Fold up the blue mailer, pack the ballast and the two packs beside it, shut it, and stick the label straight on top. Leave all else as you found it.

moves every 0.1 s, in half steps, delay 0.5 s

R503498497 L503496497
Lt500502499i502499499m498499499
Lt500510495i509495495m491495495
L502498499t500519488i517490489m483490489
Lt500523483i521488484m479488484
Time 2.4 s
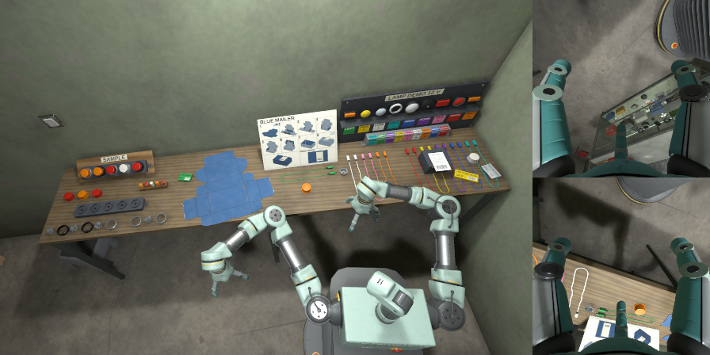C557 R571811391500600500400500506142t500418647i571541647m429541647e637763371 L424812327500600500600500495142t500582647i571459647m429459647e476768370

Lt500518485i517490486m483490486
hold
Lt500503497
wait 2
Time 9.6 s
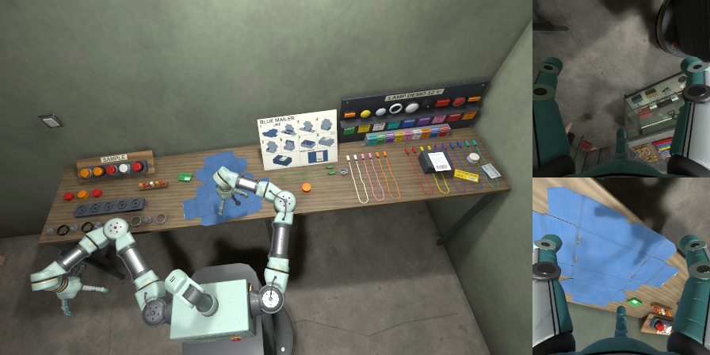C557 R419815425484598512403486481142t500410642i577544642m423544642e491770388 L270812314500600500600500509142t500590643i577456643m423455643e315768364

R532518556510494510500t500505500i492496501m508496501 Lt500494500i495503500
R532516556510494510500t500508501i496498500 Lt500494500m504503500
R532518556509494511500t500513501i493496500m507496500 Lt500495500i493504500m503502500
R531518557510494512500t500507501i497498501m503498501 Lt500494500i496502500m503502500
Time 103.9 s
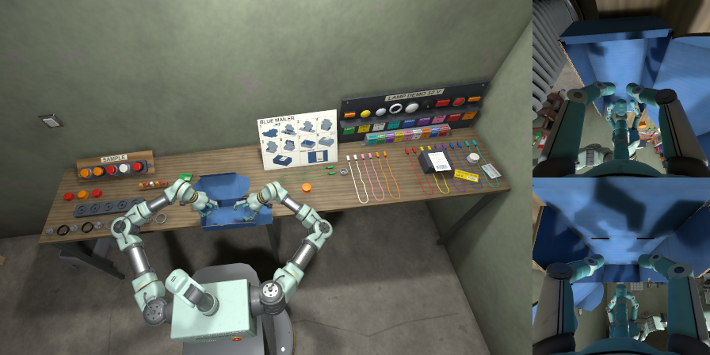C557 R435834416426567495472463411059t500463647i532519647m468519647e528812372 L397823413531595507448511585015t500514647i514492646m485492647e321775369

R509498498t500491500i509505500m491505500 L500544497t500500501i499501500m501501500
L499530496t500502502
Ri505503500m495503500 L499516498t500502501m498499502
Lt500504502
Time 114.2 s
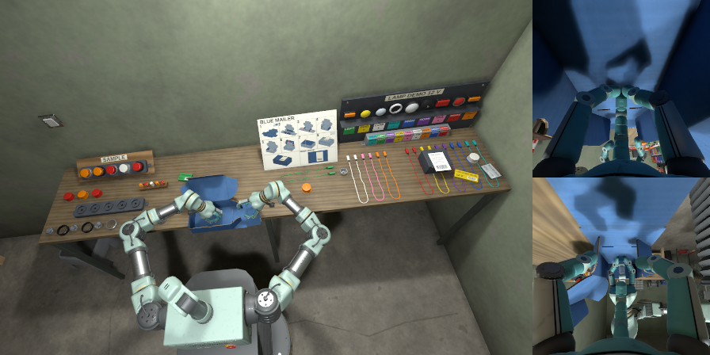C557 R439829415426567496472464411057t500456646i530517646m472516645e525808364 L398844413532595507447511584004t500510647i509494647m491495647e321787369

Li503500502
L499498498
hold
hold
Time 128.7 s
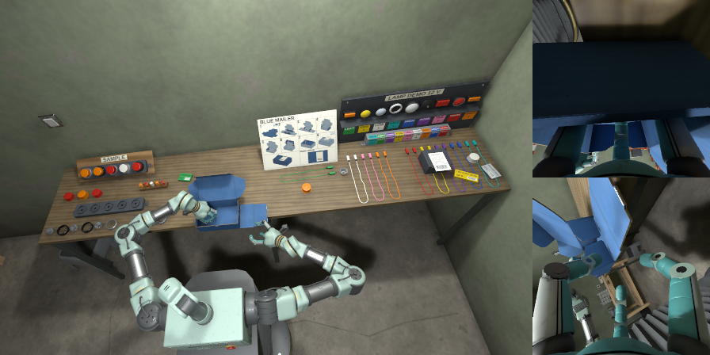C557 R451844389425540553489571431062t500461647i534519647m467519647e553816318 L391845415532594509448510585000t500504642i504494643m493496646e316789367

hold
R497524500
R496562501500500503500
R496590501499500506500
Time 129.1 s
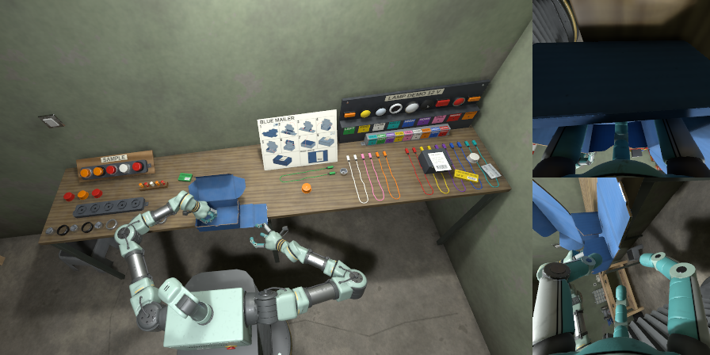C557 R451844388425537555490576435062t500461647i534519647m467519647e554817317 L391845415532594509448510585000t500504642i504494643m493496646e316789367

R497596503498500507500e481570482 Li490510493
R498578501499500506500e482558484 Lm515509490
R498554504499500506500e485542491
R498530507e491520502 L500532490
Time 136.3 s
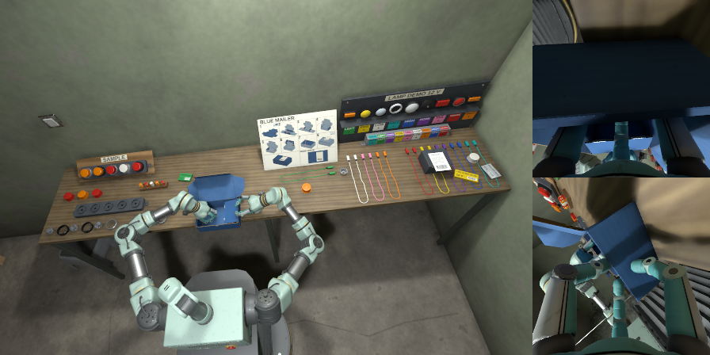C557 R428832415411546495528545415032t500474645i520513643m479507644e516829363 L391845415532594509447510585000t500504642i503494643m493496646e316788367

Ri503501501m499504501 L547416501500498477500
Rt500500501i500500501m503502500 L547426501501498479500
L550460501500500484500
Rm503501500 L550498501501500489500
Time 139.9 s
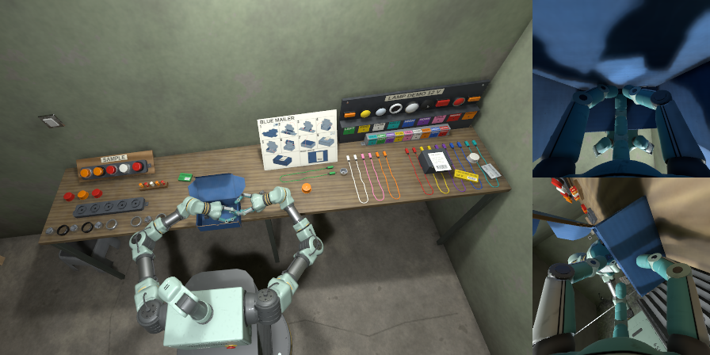C557 R429830417406534493524547415048t500468646i528515646m472515646e515832362 L420844416574566510460532586007t500511646i510491647m491494647e321812367

R489496496498500504500i501501501 L515508496t500503502m490495503
R481494495498500507500i502502501 L532516495498502504500i504502501m491495503
R477494493i503502501 L539520494t500502501i504503501m491496503
R477496493i503502502 L542520495i503502501m491496503
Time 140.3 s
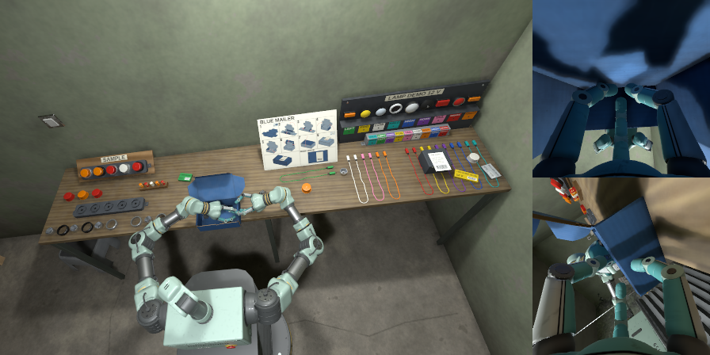C557 R429830417407535493525547415043t500468646i520512645m472515646e516832362 L419843417575566510460532586016t500516648i513493647m485491649e320812367

Ri503502503 L536520494t500502500
R478500495i503502504 Lt500502501m485491505
R481504495 L524516491m481489507
R482510494i503502505 L517516492i506500502m479487508
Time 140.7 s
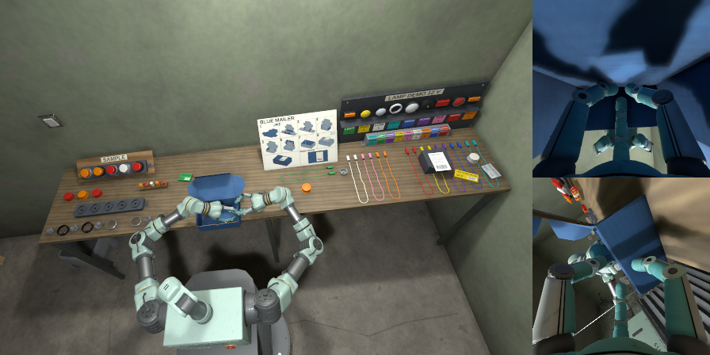C557 R429829417406534493523547415045t500468646i524514644m472515646e515832362 L421843417574566510459532586011t500515648i512494647m490494647e322811368

R485514494i504502505 L511514491i507499502m477486508
R488518494i505503505 L505514491m476485509
R488522494i508505506 L505514491t500505502m475484509
R485524494i510506506 Li508499503m473483509
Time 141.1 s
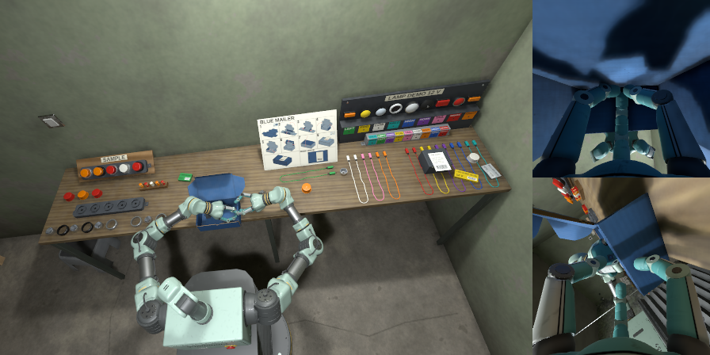C557 R428829417406534493524547415046t500468646i525515644m472515646e515832362 L422844417575566511459532585002t500512646i509495646m496499643e323812368

R485526494498500504500i512507506 L507514489m473483508
R483526495i510506504 Lt500507503i509501503m473483507
R485528497i508505503 Lm474483507
R485532497i504502502m501502500 Lt500509504i510502504m474484507
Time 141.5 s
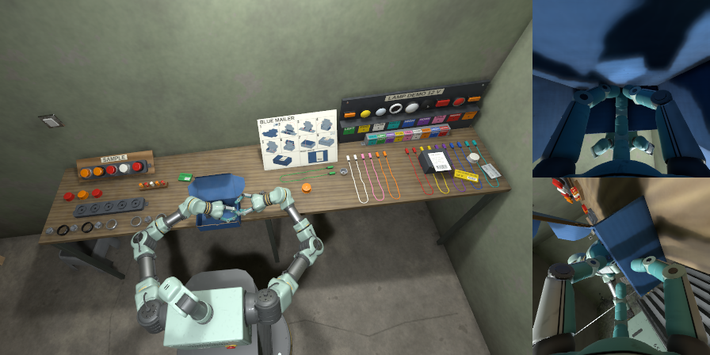C557 R429831417406534493523548415043t500468646i522512644m472515646e515833362 L422844417575566511460532586002t500511646i509494646m495498644e322812368

R486532498t500503500i500500501 Li511502504m474485506
Ri498498501m503504501 Lt500510504
Rt500505500i496498500 Li512502503
R486528498t500506500i495497500 Lt500511504m473484506
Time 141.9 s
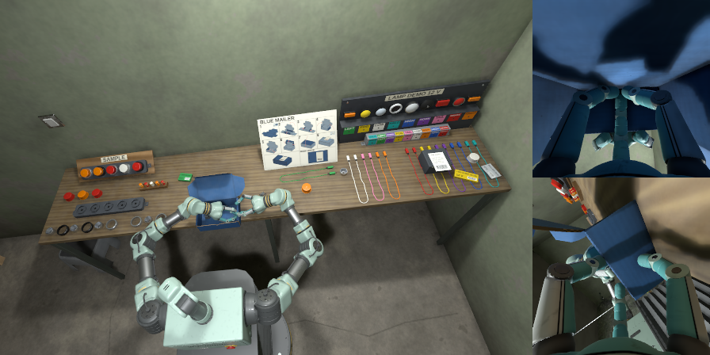C557 R429833416406533493523548415054t500466646i533520649m471514646e515834361 L421844416575566510460532586005t500510645i509493646m491494646e321812368

Rt500507500i493496499m505505500 Li513502503
Rt500508500i492495499m505506500 Lt500511505
Ri491494498m506506500 Lt500512505i514502504m472484506
Rt500509499i490493498m506507500 L513512497
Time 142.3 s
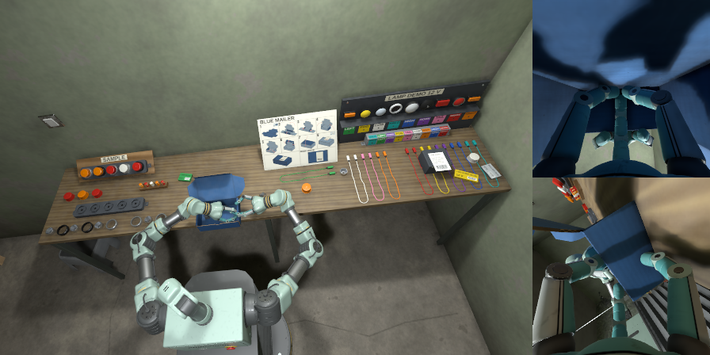C557 R429834416405532494522550416057t500464647i535520649m469513647e515835361 L421844416574566510460532586005t500510645i508493646m491494646e322812368

Rt500509498i489492498 Li514502504m472484506
R489520499493500495500t500510498i488492497m507508500 L512512498t500512505i515502504
R490512498494500489500i486491497 L507512497m472484506
R493504498495500484500t500511497i485490496m508509499 L503512497i516503504m471484506
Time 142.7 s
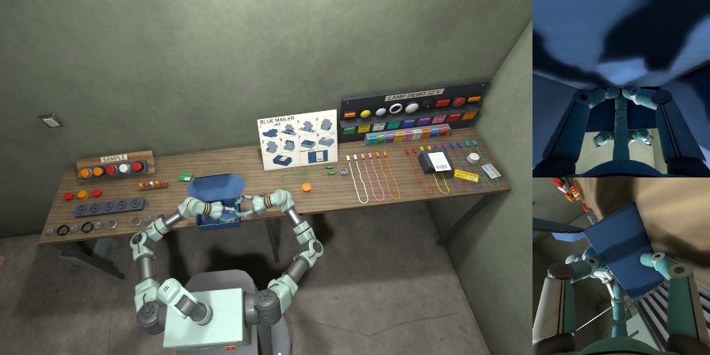C557 R429834416405532494522550416056t500465648i534520648m470513647e515835360 L421844416575566510460533586006t500511646i509493646m491494646e322812368

R494494499496500483500t500511497i485489496 L500512497t500513505
R496494511497500487500t500510497i485490496m508507499 L500512510
R496496527t500509497i486491496m508505499 L503512526m475487506
R495500542 L504514543i515504504m477488506
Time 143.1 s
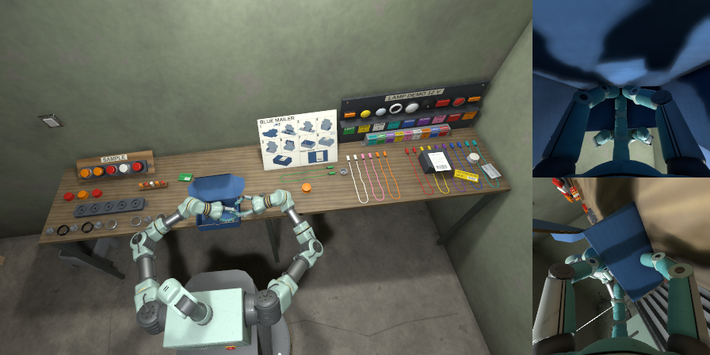C557 R429834416406534494524549416056t500465648i534520648m470515647e515834361 L421844416575566510460533586007t500511646i509493646m489493646e322812368

R494500553i487490496m508501498 L503514554m478490506
R492502557t500504498 L501514558t500510503m479491506
R489502557t500503499i487489496m508499498 L499514557m480492506
R489502557 L499514557t500509503i514505502m481493505
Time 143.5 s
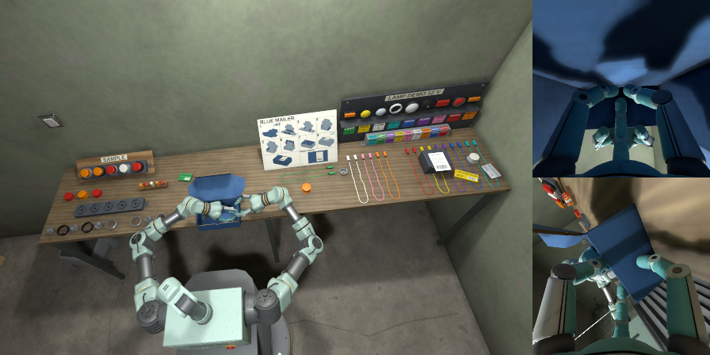C557 R428833418410542493528546416049t500471646i529518647m472520647e515830364 L420844417575566509460533586013t500513647i511493647m485490647e322812368

R491502556t500502499i487489496m508498497 L501514556t500508503m482494505
R491502543t500502499m508497497 L501514543t500507503i514506502m483495505
R493502526i487490497m508497497 Lm485496504
Rt500502499m508497497 Lt500506502m485497504
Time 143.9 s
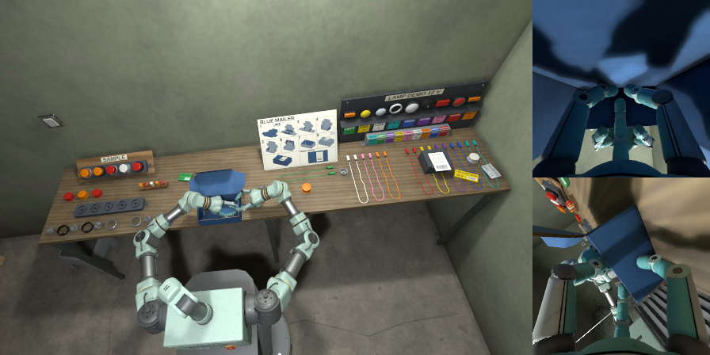C557 R428833427410543493528545415049t500471646i528517646m472520647e509825369 L420843426574566509460533586015t500514647i511492647m485489648e327811371

Rt500501500m508497498 Li513505502m486498503
Rm508497498 L506516501t500505502m487498503
Rm509497498 Lt500504502m488499503
Rt500501499i487491497m509497497 Li512504503m489499503
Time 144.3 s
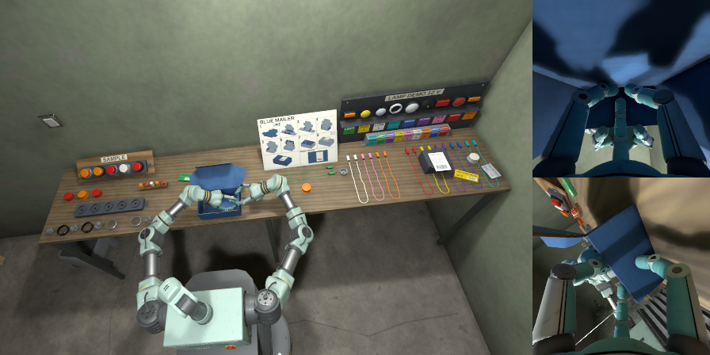C557 R427833434410543493528545415048t500470646i528516646m472518647e504821373 L419843434574566509460533586015t500514647i512493647m485490649e332809373

R494498502498500501500t500497499i491494498m505499497 L503516500t500503502m490500503
R498490501499500496500t500496499 L499520498m491501503
R501482502500500487500t500495500i493496499m503500498 L496524498t500502501m492501502
R506472501502500483500t500495501i494496499m502500499 L496528498m494501501
R508464501502502480500t500497501i497498499m500501500 L496532498t500502501i512506502m496501501
R511462501501502479500i502502500m495501502 L496534498i512506502m498501500
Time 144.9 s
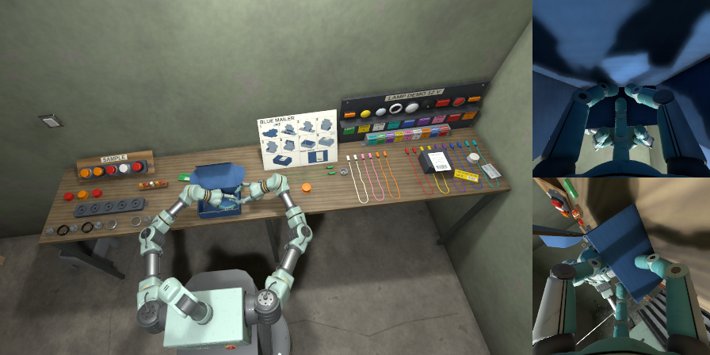C557 R428833434410543493528545416048t500468646i528515646m472517646e503821374 L419843434574566510460532586015t500515647i512494647m484491649e332809373

R510464500501502482500i508505501m494502502 L497536497i512507502m500501500
R506476501500500487500t500501500i509506501 L497536497m502501500
R503488500 Li512508502m503500499
Li514508503m505500498
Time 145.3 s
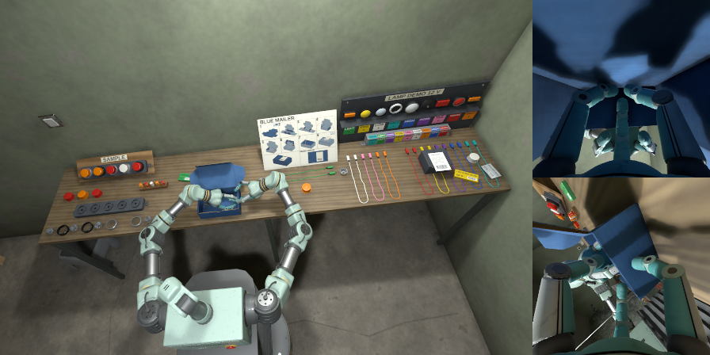C557 R428830435414551493532543416047t500463647i522512646m474517645e504816375 L418844434575566510460532586014t500513647i511492647m482493649e332809373

Lm505500498
Lt500506503i514509503m504500498
R500498500t500498500i502501500m498500500 Li515509503
R510470510513502494500t500496500i504503500m496502500
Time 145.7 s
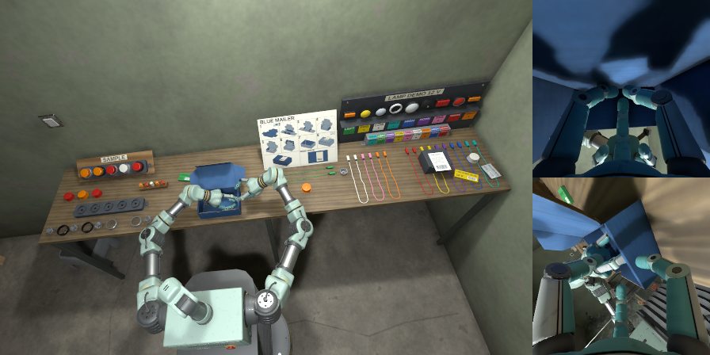C557 R430826435419558494535541416056t500463647i530517646m469519647e504810376 L418844435575566510460532586012t500511646i509492646m483494649e332810373

R525432521528504487500 L501534494m501500500
R532408533545506482500 Lt500507503i516510503
R533410541552508479500
R525428547554508477500
R517446550555510476500
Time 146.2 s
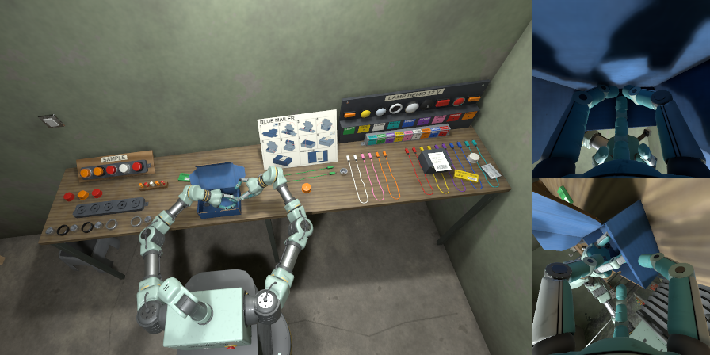C557 R430825435419559495536541416061t500462647i533519646m467519647e504809376 L418844435575566510460532586008t500511646i509492646m488493647e332810373

R511464555554510477500e500482503 Lt500507503i517510503
R505478557552508479500e496500501
R496506562540506483500
R487536567 Li518510503
